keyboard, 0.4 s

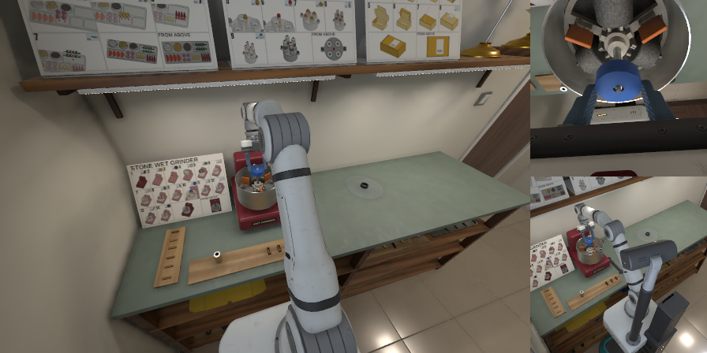R -33 454 624, 9 93 -36, 97 0 24, 56. Base. Camera 731, 0 63 78, 100 0 0

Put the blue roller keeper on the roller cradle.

> d1 f44 w1 x10
